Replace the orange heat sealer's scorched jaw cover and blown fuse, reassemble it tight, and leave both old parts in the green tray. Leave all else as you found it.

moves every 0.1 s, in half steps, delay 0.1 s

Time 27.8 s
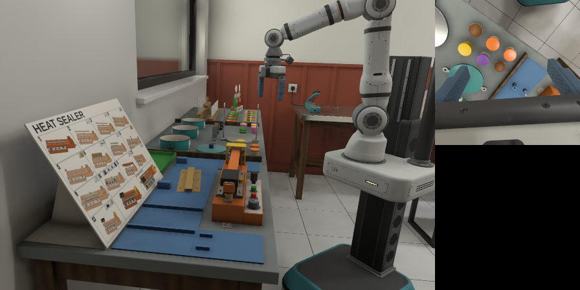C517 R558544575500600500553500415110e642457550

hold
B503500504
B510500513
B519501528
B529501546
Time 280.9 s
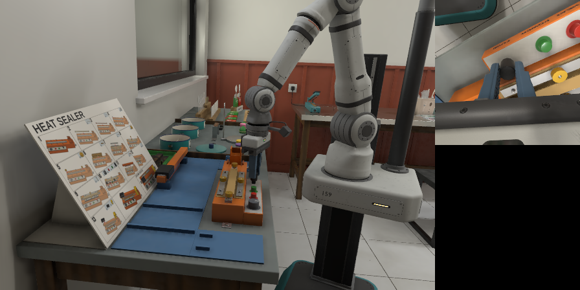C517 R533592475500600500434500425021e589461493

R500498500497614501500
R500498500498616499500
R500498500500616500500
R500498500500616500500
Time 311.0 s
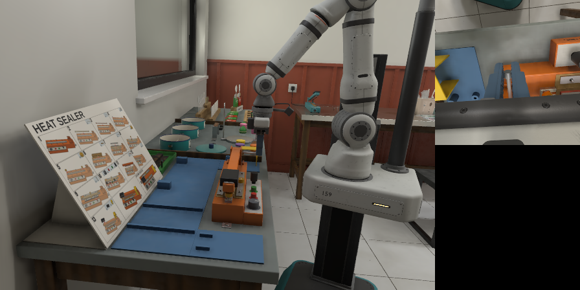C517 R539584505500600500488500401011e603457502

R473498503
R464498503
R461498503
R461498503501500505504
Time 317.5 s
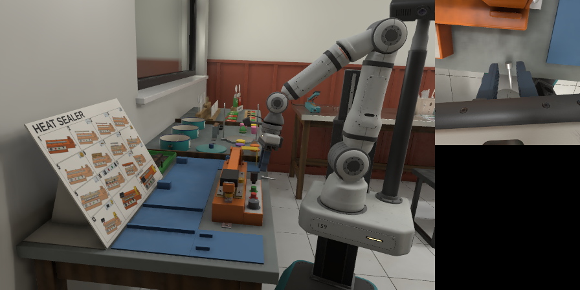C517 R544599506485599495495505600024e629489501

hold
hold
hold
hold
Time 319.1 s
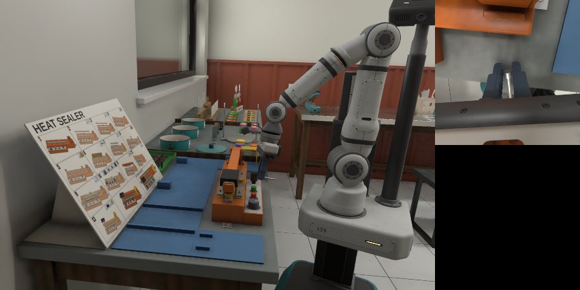C517 R543605506485599494494505600011e624489501

R500500500500500500496
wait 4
R500496500
R500486500e500486500
R500472500e497470501
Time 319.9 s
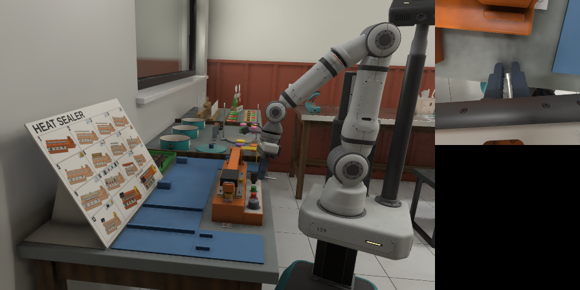C517 R543604506485599494494505600011e625488501

R500460500e497458501
R500450500e504456500
R500446500e507456499
R500448500e507456499
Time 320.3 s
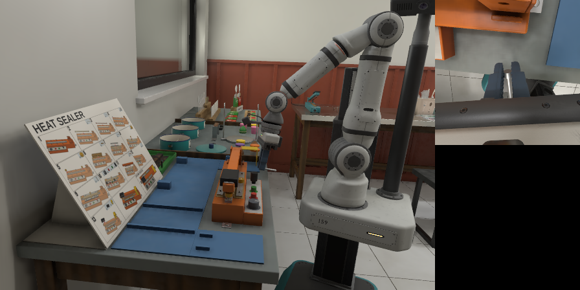C517 R543594506485599494494505600011e626479501

R500454500e502456501
R500458500e497456501
R500456500e498456499
R500456500e500456500
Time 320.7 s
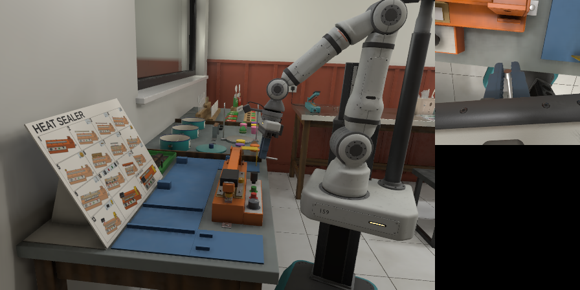C517 R543584506485599494494505600011e626470501

R500456500e500456500
R500460500e497456501
R500460500e497456501
R500466500e493456501
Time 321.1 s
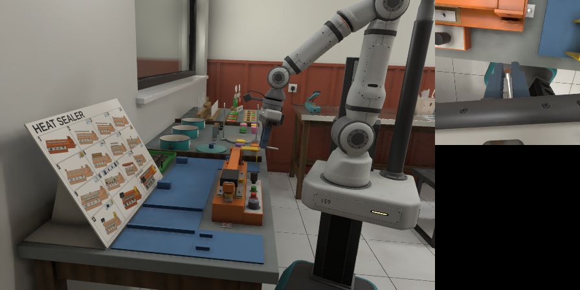C517 R543576506485599494494505600011e626461501

R500478500e490466501
hold
hold
hold
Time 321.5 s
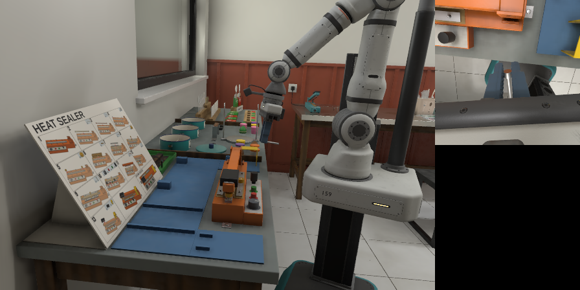C517 R543573506485599494494505600011e624457501

hold
hold
R498502499504474500500
R498504499509446500500
R498508499513422501500
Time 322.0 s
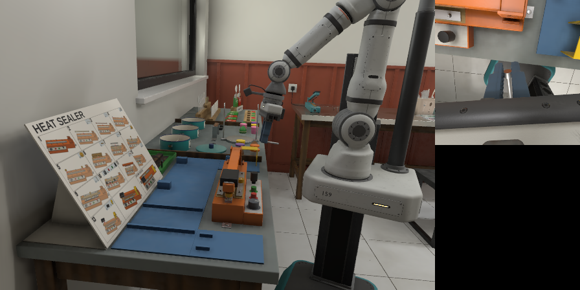C517 R543573506485599494482503598011e623457501

R498510499516408500500
R498512499514402499500
R497512498514400499500
R498512499512400500500
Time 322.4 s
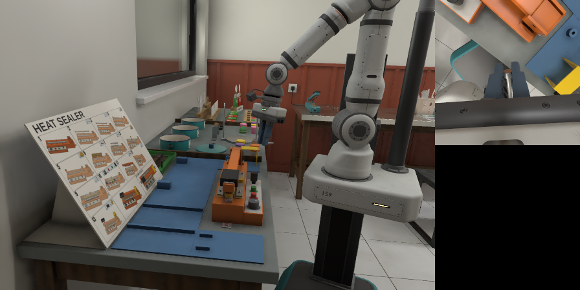C517 R542576506489599496426495567011e619456502

R498512499512400500500
R498512499510400499500
R497512498511398497500
R497512498511398497500
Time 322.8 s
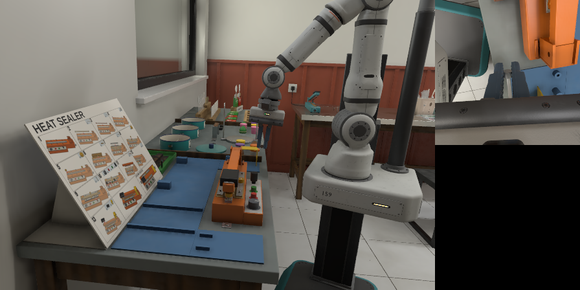C517 R542578505492600497400492500011e614456502

R497512498508398498500
R497510501506400497500
R497510501506400497500
R498512499505400496500
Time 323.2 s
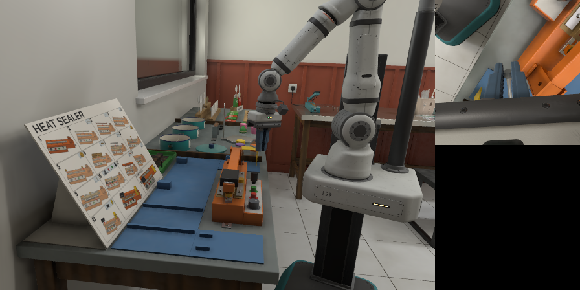C517 R541581505496600499426496433011e609457502

R498512499505402496500
R498510499504420498500
R498506499502442497500
R500502500501470498500
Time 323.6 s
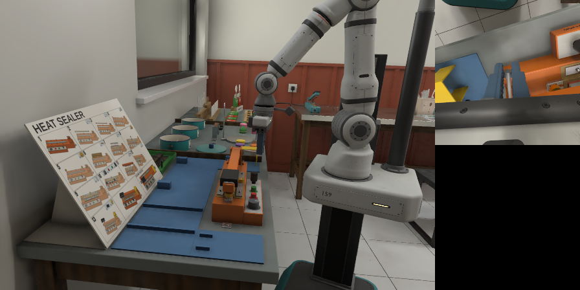C517 R541583505499600500480500402011e605457502

hold
hold
R496500500500500500500
R491500500
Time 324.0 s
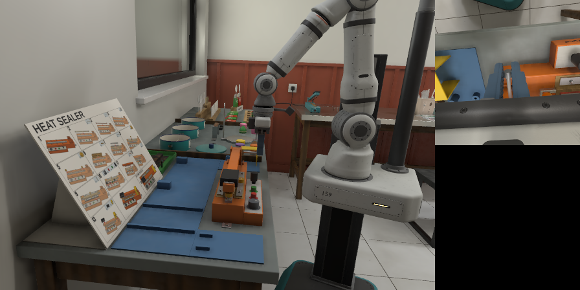C517 R541583505500600500488500401011e605457502

R488500500
R488500500
R493500501
hold
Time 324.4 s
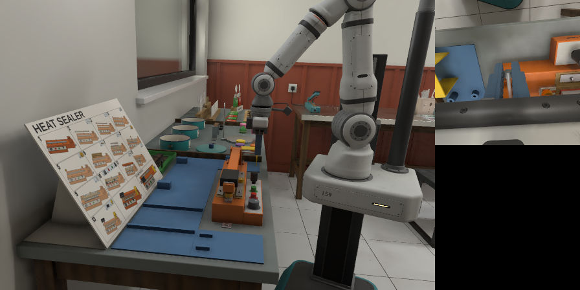C517 R539583505500600500488500401011e603457502

R500498500
hold
R497500501
R490500501
